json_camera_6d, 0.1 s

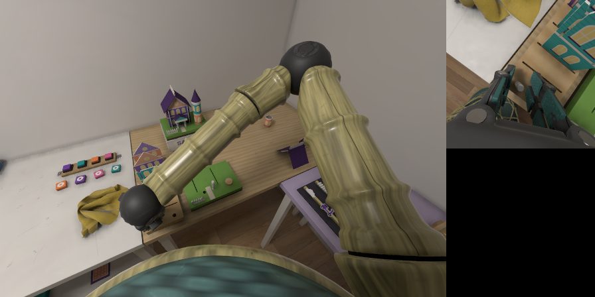R -241 232 561, -28 47 83, 68 -52 52, 32. Base. Head 5 45. Camera 620, 0 -71 -70
{"arm": {"position": [-0.241, 0.232, 0.561], "rotation": [-0.677, -0.714, 0.179, 0.680, -0.515, 0.521], "gripper": 0.032}, "base": [0.000, 0.000, 0.000], "head": [0.081, 0.781]}

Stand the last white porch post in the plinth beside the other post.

{"arm": {"position": [-0.241, 0.232, 0.560], "rotation": [-0.677, -0.714, 0.179, 0.680, -0.515, 0.521], "gripper": 0.007}, "base": [0.000, 0.000, 0.000], "head": [0.081, 0.781]}
